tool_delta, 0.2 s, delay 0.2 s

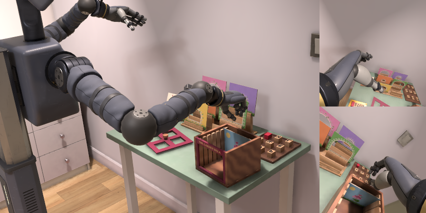R 227 578 1288, 32 92 22, 74 -38 55, 12, tips 15 33 124, 24 61 125, 7 61 125, -10 41 62, -21 40 56. L -116 285 1644, 75 62 -23, -37 10 -92, 96, tips 15 12 123, 21 -106 124, 4 -106 125, -13 -107 122, -28 -104 102. Base. Camera 765, -3 38 93, 100 8 0

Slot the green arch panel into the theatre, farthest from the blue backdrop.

R533537503511500499501t500500500i500500500m500500500r500500504l500499504 L500500500500500500500 B500500500
